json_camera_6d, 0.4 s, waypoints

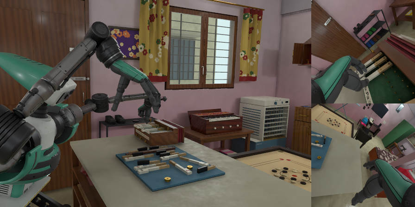R -58 12 707, -2 99 13, 100 2 1, 96, tips 15 -12 123, 21 106 124, 4 106 125, -13 107 122, -28 104 102. L -66 121 1687, -7 99 15, 40 17 -90, 21, tips 15 -29 125, 24 -65 126, 6 -65 125, -10 -41 60, -22 -40 55. Base. Camera 466, 2 -99 -13
{"right": {"position": [-0.058, 0.012, 0.707], "rotation": [-0.013, -0.135, 0.991, 1.000, 0.017, 0.015], "gripper": 0.096, "thumb": [0.015, -0.012, 0.123], "index": [0.021, 0.106, 0.124], "middle": [0.004, 0.106, 0.125], "ring": [-0.013, 0.107, 0.122], "little": [-0.028, 0.104, 0.102]}, "left": {"position": [-0.066, 0.121, 1.687], "rotation": [0.912, 0.005, 0.410, 0.403, 0.171, -0.899], "gripper": 0.021, "thumb": [0.015, -0.029, 0.125], "index": [0.024, -0.065, 0.126], "middle": [0.006, -0.065, 0.125], "ring": [-0.010, -0.041, 0.060], "little": [-0.022, -0.040, 0.055]}, "base": [0.000, 0.000, 0.000]}

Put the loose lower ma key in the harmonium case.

{"right": {"position": [-0.058, 0.012, 0.707], "rotation": [-0.013, -0.135, 0.991, 1.000, 0.017, 0.015], "gripper": 0.096, "thumb": [0.015, -0.012, 0.123], "index": [0.021, 0.106, 0.124], "middle": [0.004, 0.106, 0.125], "ring": [-0.013, 0.107, 0.122], "little": [-0.028, 0.104, 0.102]}, "left": {"position": [-0.066, 0.116, 1.686], "rotation": [0.912, 0.006, 0.410, 0.403, 0.171, -0.899], "gripper": 0.021, "thumb": [0.015, -0.030, 0.125], "index": [0.024, -0.065, 0.126], "middle": [0.007, -0.065, 0.126], "ring": [-0.010, -0.041, 0.064], "little": [-0.022, -0.040, 0.058]}, "base": [0.000, 0.000, 0.000]}
